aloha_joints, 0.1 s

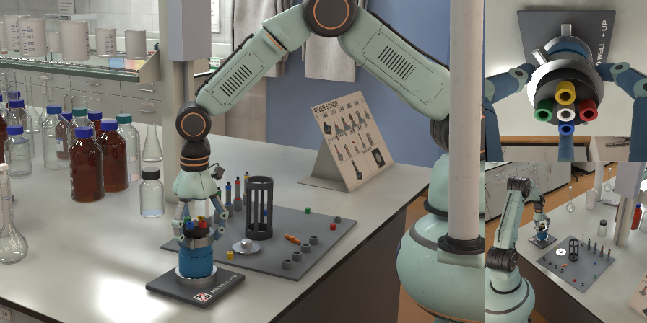R joints -33 41 91 -5 44 -114, 463 301 925, 1 -1 -100, -87 49 -1, 73, tips 0 -45 146, 39 21 146, -39 22 146. Torso joints 314. Base. Camera -303 1311 1446, 52 -81 -27, -84 -54 1
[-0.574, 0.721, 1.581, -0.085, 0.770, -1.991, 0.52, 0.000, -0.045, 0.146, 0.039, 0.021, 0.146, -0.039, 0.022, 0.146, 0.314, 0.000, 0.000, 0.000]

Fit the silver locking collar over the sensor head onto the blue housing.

[-0.574, 0.723, 1.579, -0.085, 0.771, -1.808, 0.41, 0.000, -0.029, 0.143, 0.019, 0.009, 0.141, -0.020, 0.010, 0.141, 0.313, 0.000, 0.000, 0.000]
